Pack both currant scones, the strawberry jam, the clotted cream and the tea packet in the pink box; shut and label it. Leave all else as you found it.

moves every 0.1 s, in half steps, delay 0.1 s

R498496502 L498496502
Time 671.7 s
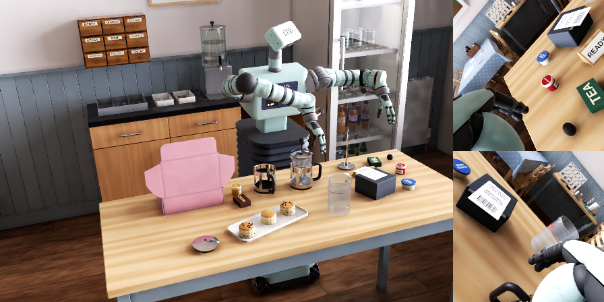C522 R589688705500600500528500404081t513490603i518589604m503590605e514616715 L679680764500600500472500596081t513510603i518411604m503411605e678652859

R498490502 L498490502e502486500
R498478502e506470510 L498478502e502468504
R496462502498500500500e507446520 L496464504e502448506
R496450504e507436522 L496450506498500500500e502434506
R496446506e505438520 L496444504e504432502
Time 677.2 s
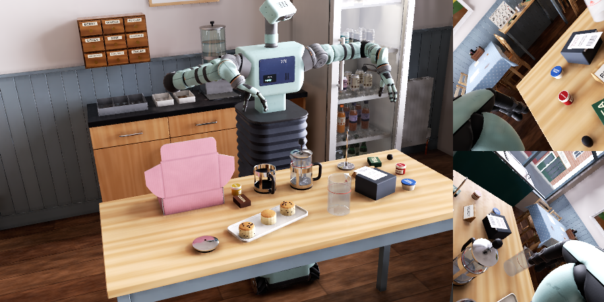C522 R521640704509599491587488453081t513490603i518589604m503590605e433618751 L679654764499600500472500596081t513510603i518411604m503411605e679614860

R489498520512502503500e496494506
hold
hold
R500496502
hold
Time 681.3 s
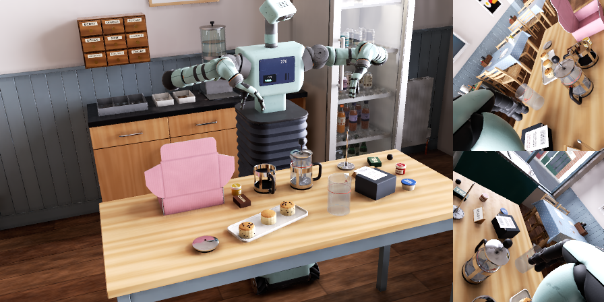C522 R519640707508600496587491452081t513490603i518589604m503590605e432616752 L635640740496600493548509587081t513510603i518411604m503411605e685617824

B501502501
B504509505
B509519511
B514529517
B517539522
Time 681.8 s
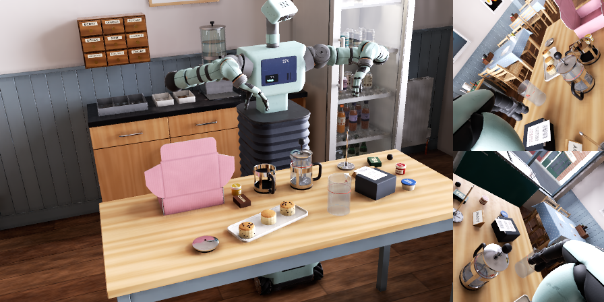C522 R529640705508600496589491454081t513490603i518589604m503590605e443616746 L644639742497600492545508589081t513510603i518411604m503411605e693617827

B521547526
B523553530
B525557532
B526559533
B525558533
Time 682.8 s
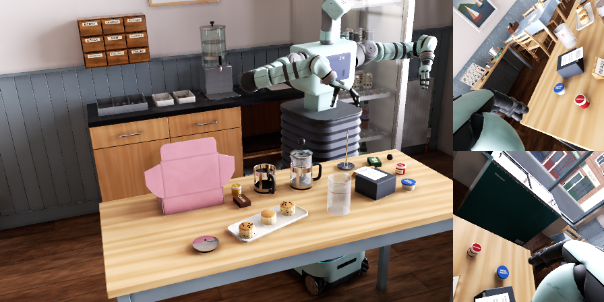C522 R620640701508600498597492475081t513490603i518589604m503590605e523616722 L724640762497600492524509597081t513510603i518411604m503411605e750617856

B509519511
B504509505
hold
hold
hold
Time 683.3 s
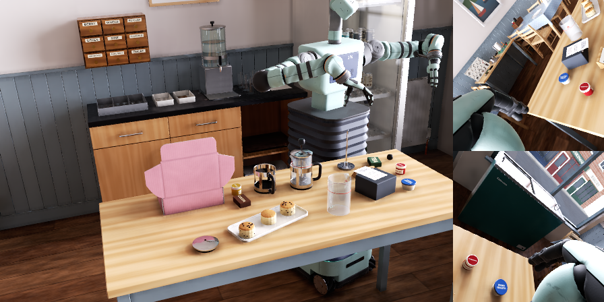C522 R627640701509600498597491477081t513490603i518589604m503590605e531616721 L728640765498600492523509597081t513510603i518411604m503411605e755617859

hold
hold
hold
hold
hold
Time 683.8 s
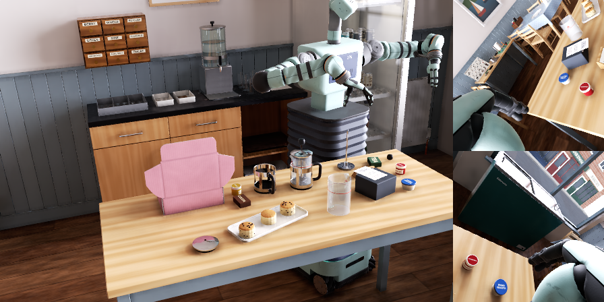C522 R628640701508600498597491477081t513490603i518589604m503590605e531616721 L729640765498600492522509597081t513510603i518411604m503411605e755617859

hold
R517524489500506500500t500501501i500499501m500498500 L472522491500514498500t500499501i500501501m500502500
R537552478500512500500t500505501i500495501m500495500 L451548478500528498500t500493501i500507501m500507500
R547564470500514500500t500504501i500495501m500495500 L443558471502534500500t500489501i500511501m500512500
R547564470500516500500t500504501i500497500m500495500 L441558471502536500500t500492502i500505501m500504500
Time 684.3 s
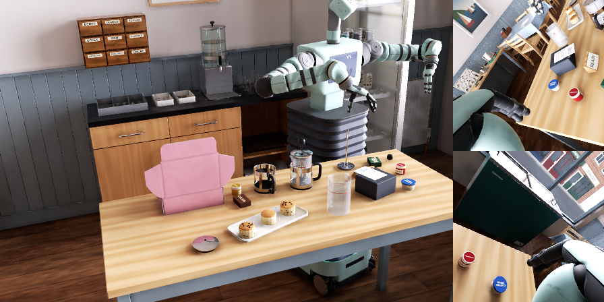C522 R634650697508600498595492470078t513493604i518582606m503586605e538624717 L720649761498600493539507592073t513504604i518419607m503417605e755626851

R547564472498516500500t500509502i500499500m500499500 L437558473500538498500t500498500i500496499m500501500
R545564474498514498500t500502500i500505499m500498500 L435558477500538498500t500498500i500499499m500503500
R543564474498516498500t500503500i500505499 L435558477500536498500
R545564474498516500500t500510501i500499500m500495500e552562496 L437558475500536498500e475558437
R547564472498516500500t500498500i500503499m500499500 L437558473502536498500i500502500e469556436
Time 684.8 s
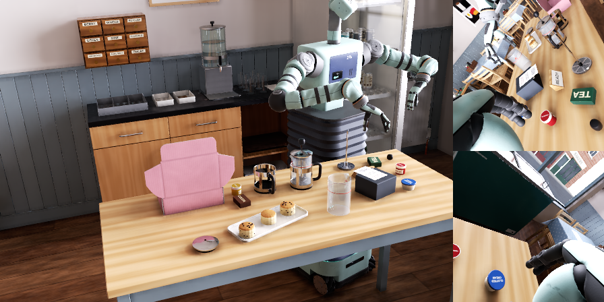C522 R647668689507600497590492457069t513500605i518582606m503582605e551639714 L703666753497600495569505572065t513499605i518420606m504422605e751642835

R547566472498516500500i500500499m500501500 L439560473502536498500t500490501i500505501m500504500
R547566472498514498500 L439560473500536498500t500500499i500501500m499500500
R545564472498514498500t500497499 L437558473500536498500t500496500i500502500m500501500
R545564472498516500500 L437556475500536498500t500504499i500499499m500498500
R545564472498516500500 L437558475500536498500
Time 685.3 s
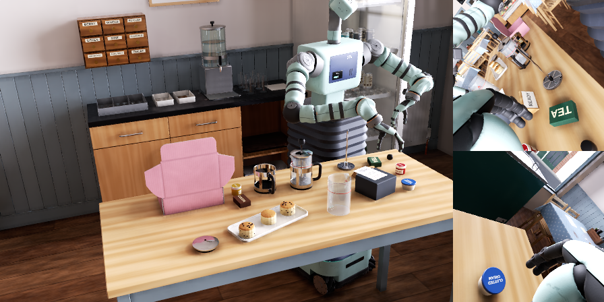C522 R660687680507600496583492445073t513496605i518582605m503582605e566652715 L686684745498600498590503544059t513496605i518424606m503424605e740653818

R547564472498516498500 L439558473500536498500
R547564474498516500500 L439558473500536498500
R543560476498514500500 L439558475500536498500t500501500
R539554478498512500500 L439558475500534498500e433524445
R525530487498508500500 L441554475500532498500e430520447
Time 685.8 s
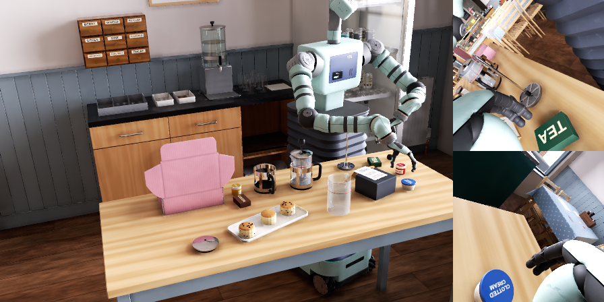C522 R672705673506600495575492434074t513496604i518582605m503583605e583659718 L669701737499600500599501510064t513499604i518423605m503422605e725660802

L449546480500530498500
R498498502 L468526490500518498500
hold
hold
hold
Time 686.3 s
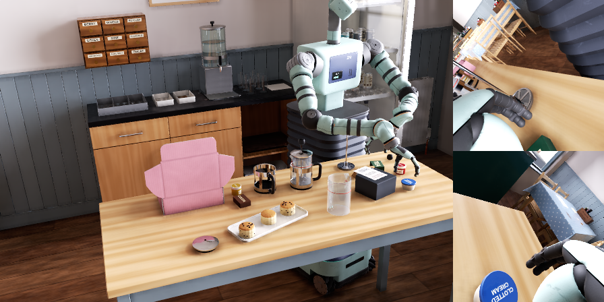C522 R673706672506600494574491433074t513496604i518582605m503583605e584660719 L662708734500600500600500496064t513499604i518423605m503422605e716662795

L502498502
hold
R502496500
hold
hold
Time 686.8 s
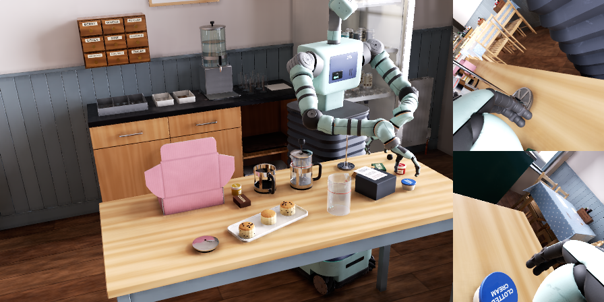C522 R673706672506600494574491433074t513496604i518582605m503583605e585659719 L662708734500600500600500496064t513499604i518423605m503422605e716662795

hold
R504506500500490498500 L495506478
R508516498500478498500 L490514453
R510520494500472500500 L489518441
R510520494500472500500 L489520439498500500500
R508524496500478498500 L490524451
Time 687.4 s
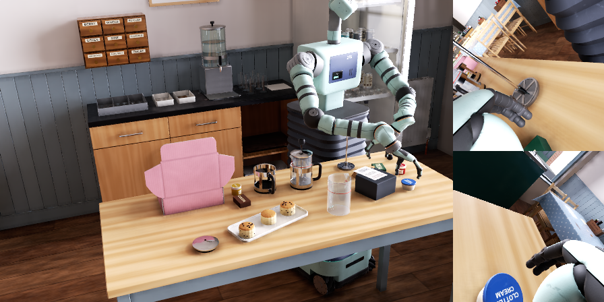C522 R675710671507600495584491446074t513496604i518582605m503583605e587657717 L660712723500600501600500496064t513499604i518423605m503422605e705658786

R504528500500486500500 L492530468
R502534504500492500500 L495532486
R502536504 L498532500e477490487
R502522504 L502520504e490492492
Le496496496
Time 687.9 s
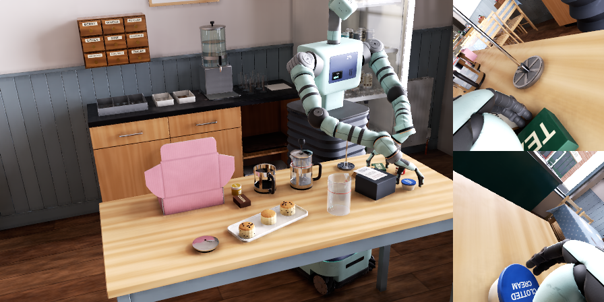C522 R676720670508600496589491455074t513496604i518582605m503583605e592658719 L659721717500600500600500496064t513499604i518423605m503422605e696655781

hold
Rt500503500i500498500m500497500 L500496502t500496500i500503500m500503500
Rt500505500i500495500m500495500 Lt500494500i500505500m500505500
Rt500505500m500495500 Lt500494500i500506500m500505500
Rt500505500i500496500m500495500 Lt500495500i500505500m500505500
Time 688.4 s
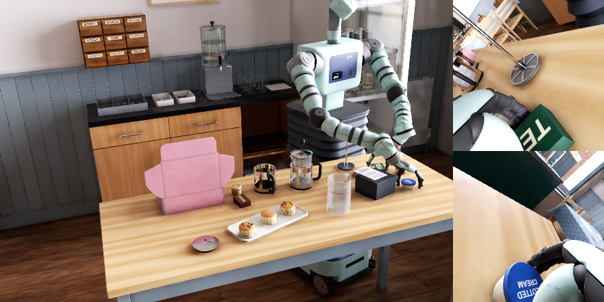C522 R676720670508600496589491455067t513500605i517579605m504579605e592658719 L659722717500600500600500496056t513495604i518426605m503426605e696655781

Rt500505500i500496500m500495500 Lt500495500i500505500m500505500
Rt500505500i500495500m500495500 Lt500495500i500505500m500505500
Rt500505500i500496500m500495500 Lt500495500i500505500m500505500
Rt500505500i500495500m500495500 L500496504t500501500i500501500m500505500
Rt500504500i500495500m500495500 Lt500498500i500501500m500501500
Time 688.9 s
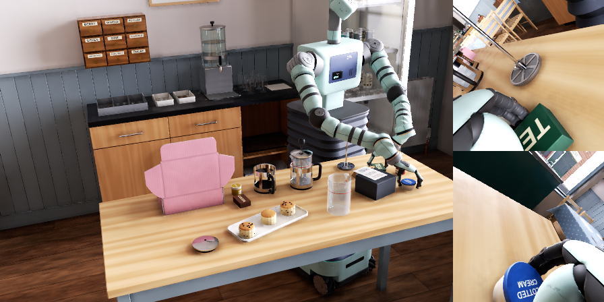C522 R676720670508600496589491455053t513507605i517572605m504572605e592658719 L659722717500600500600500496045t513490604i518432605m503432605e696655781

Rt500504500i500495500m500495500 Lt500492500i500504500
Rt500499500i501500500m500495500 Lt500490499i500505499m500501499
Ri500501500m500495500 Lt500490499i500506499m500503499
Rt500502500i500499500m499500500 Lm500504499
Rt500508500i500496500m500500499 Li500506500
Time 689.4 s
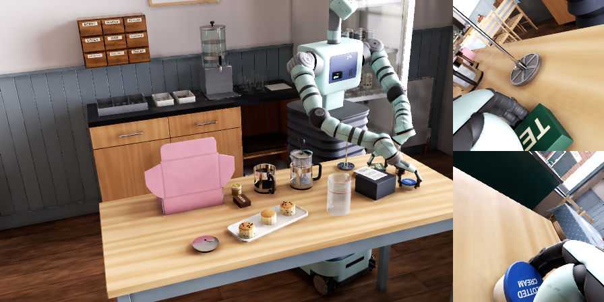C522 R676720670508600496589491455048t513507605i518570605m504565605e592658719 L659722717500600500600500496044t513489604i518433605m503432605e696655781

Rt500511499i500494499m500499499
Rt500509499
Ri500494500m500496500
hold
hold
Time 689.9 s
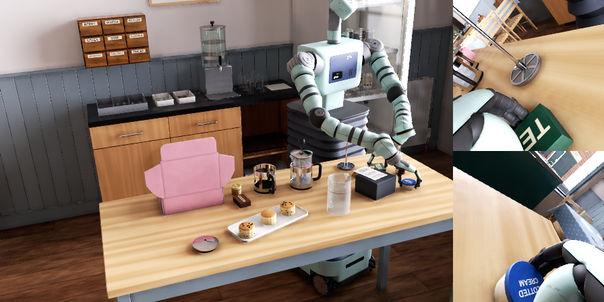C522 R676720670508600496589491455045t513510604i518568605m503566605e592658719 L659722717500600500600500496044t513489604i518433605m503433605e696655781

hold
hold
R500496504 L502494504
hold
hold
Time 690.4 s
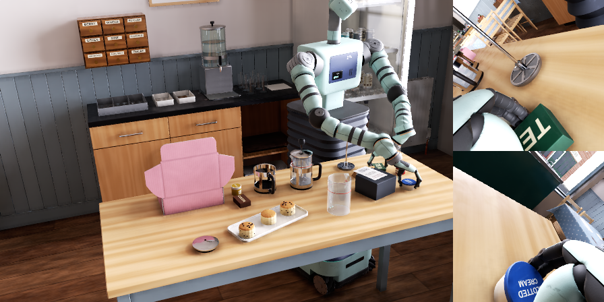C522 R676720670508600496589491455044t513509604i518567606m503565605e592658719 L659721717500600500600500496044t513489604i518433605m503433605e697655781

hold
R500472504 L502468504
R498448504 L504440506
R496440508 L512432511500494500500
R489440512 L523432517500488500500
R477436519500496500500 L539436530500478500500
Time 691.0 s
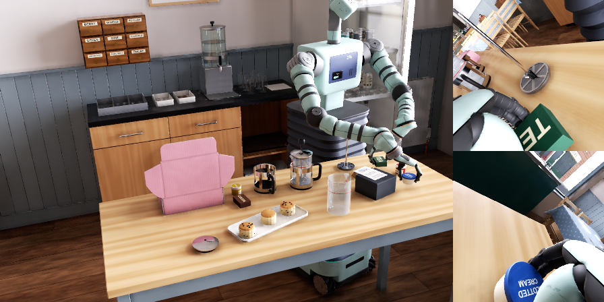C522 R675710671508600496589491454044t513509604i518567606m503565605e586656716 L661710718500600500600500499044t513489604i518433605m503433605e708654784

R465432526500494500500 L554440541500470502500
R457434530500492500500 L560444545500466502500
R452434534500492500500 L562444545502464500500
R452436534502492500500 L562444545502464502500
R452436534502492500500 L562444545502464502500
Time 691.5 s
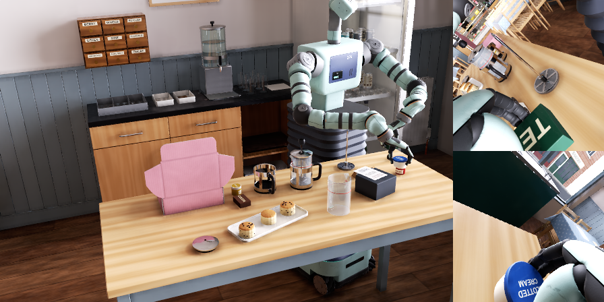C522 R664693678509600496591490460044t513509604i518567606m503565605e568650713 L676694729501600499596500529044t513489604i518433605m503433605e731652801

R450438534502492502500 L562444543502466500500
R450438534502492502500 L564444543500466500500
R450436534502492500500 L564446545500464500500
R450436534500492500500 L562444543502464500500
R450436532500492500500t501509499i499495499m501498499 L560444543502466500500
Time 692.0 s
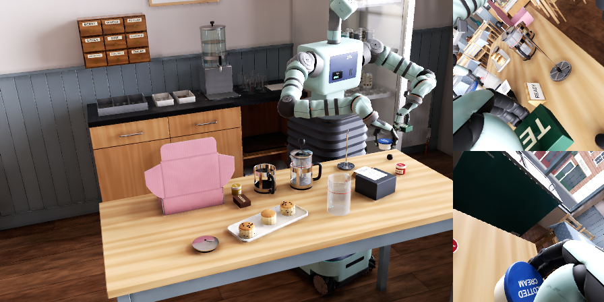C522 R651676686509600496594491466044t513509604i518567606m503565605e552639713 L693679740500600499580500559044t513489604i518433605m503433605e747643819

R450436532502492500500 L560444543500466502500
R450436534502492500500 L562444543500466502500t502492499m500503500
R452436532502492500500 L562444545502466500500
R452436532502492502500 L560444543502466500500
R450436532502492502500 L560444543500464500500e513452565
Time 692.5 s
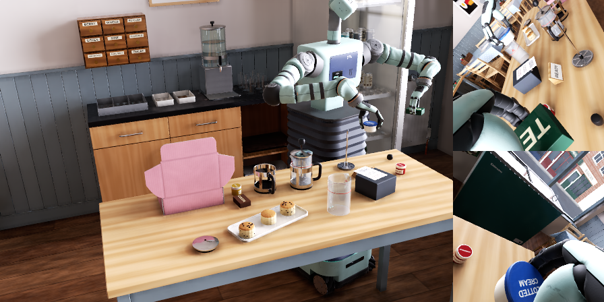C522 R636658696508600497596491474044t513510604i518567605m504566605e538624716 L712662753500600500554500584044t514489604i518433605m503433605e755629838

R453440530502494500500 L560444543500464500500
R459446528500494500500 L560446543500466500500t499491499
R475464517500496500500 L556448541502468500500
R492486506 L548454536502472498500
L529472519500484498500
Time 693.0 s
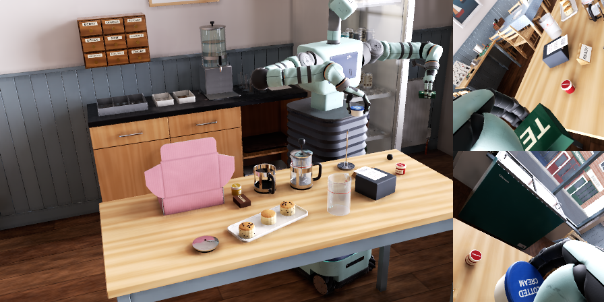C522 R628647702508600497597491478044t513510604i518567605m504566605e530612722 L727649764500600500527500596044t513489604i518433605m503433606e755614856

hold
L500498500
L498498502
L498498504500500500500
hold
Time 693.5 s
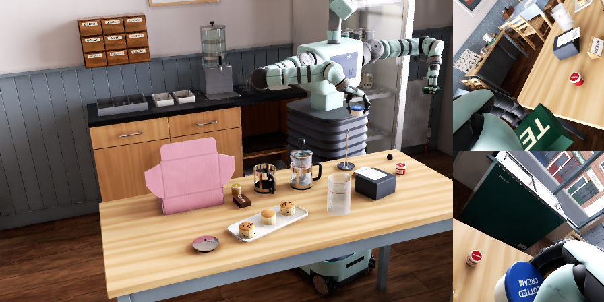C522 R628647701508600498597492478044t513510604i518567605m504566605e530613722 L729648765500600500522500597044t513489604i518433605m503433606e755612858

L498498504
R496498502
L498498502
hold
hold
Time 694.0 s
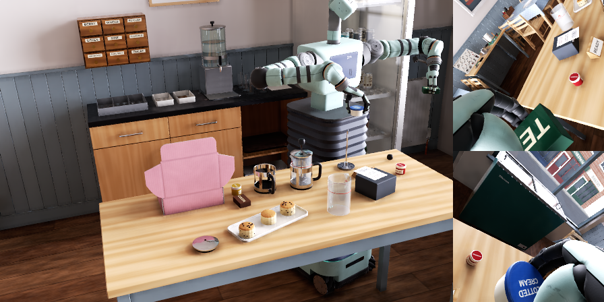C522 R627647701508600498597492478044t513510604i518567605m504566605e530612722 L729648765500600500522500597044t513489604i518433605m503433606e755612858

hold
B500499500
B499495499
B497490498
B496485497
B495480496
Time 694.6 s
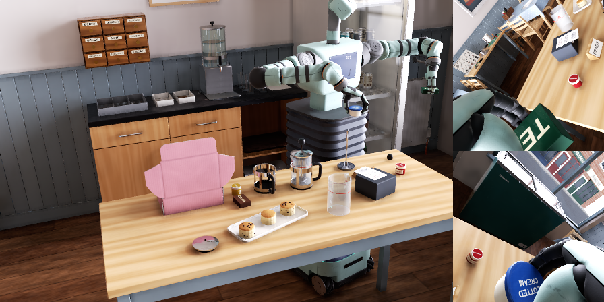C522 R624647700508600498597492477044t513510604i518567605m504566605e525612721 L726648764500600500523500597044t513489604i518433605m503433606e751612856

B493474495
B492469494
B491465494
B489460493
B488456492
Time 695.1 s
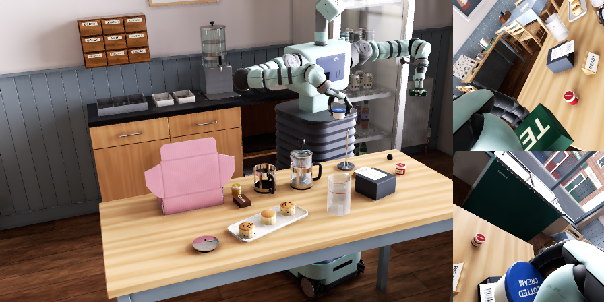C522 R603647695508600498596492475044t513510604i518567605m504566605e505612718 L706648756500600500525500597044t513489604i518433605m503433606e734612847

B487452491
B486449490
B485446489
B484442489
B483439489
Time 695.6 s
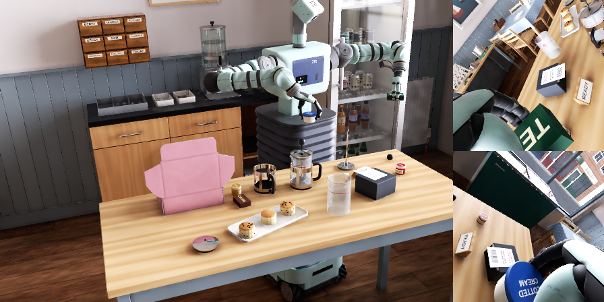C522 R569647687508600497595492471044t513510604i518567605m504566605e472612715 L675648744500600500529500596044t513489604i518433605m503433606e706612835

B483437488
B482434487
B482432487
B481431487
B481431487
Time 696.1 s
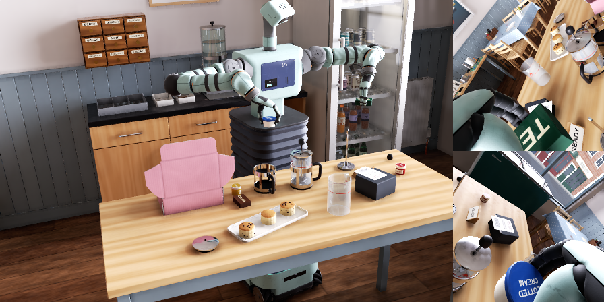C522 R526647679508600497594492467044t513510604i518567605m504566605e431612711 L634648731500600500533500594044t513489604i518433605m503433606e670612820

B481430487
B481430487
R500496502 B481431487
B481431487
B481432487
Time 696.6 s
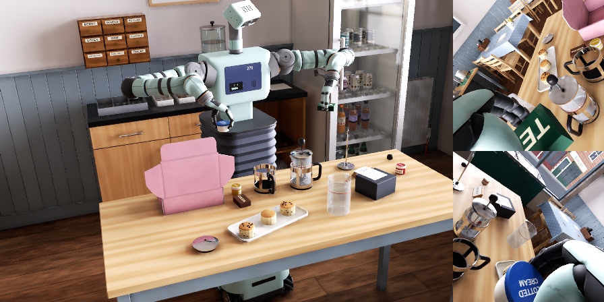C522 R480647673508600497592492462044t513510604i518567605m504566605e387612710 L591648720500600500538500592044t513489604i518433605m503433606e632612807

B482433487
B483436488
B483437488
B483440489
B484443489
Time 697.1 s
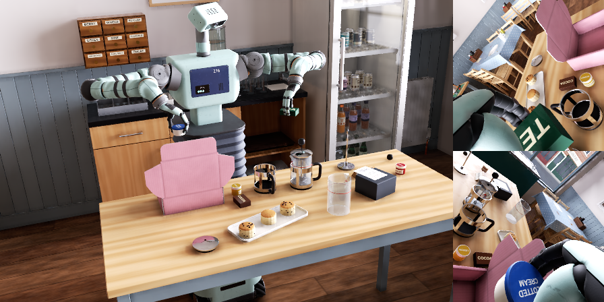C522 R437647670508600496590491458044t513510604i518567605m504566605e347612711 L550648711500600500542500591044t513489604i518433605m503433606e596612796

B485446490
B487449491
B488453491
B488458492
B489462493
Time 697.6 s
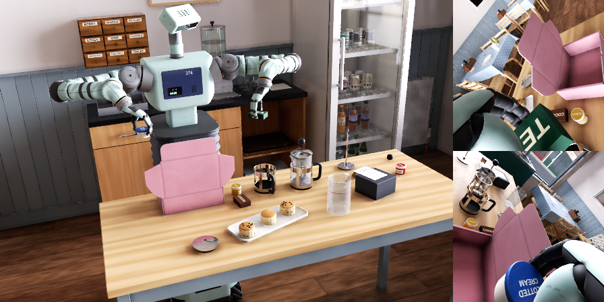C522 R402648669508600496588491454044t513510604i518567605m504566605e316612713 L517648705500600500546500589044t513489604i518433605m503433606e568613789

B491466493
B493471494
B494476496
B495481497
B496486497
